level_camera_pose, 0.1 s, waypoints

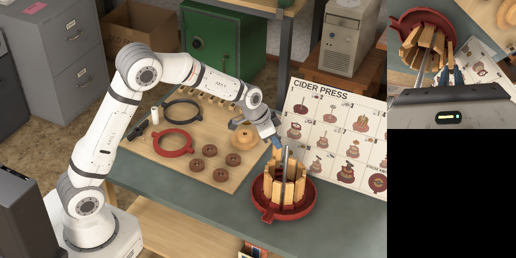R 207 1133 1240, 44 89 6, -13 0 99, 11. Base. Camera 1303, -3 65 76, 100 5 0
R552783560544589506487500599011 B500500500

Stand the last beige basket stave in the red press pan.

R555787555545589504490500600000
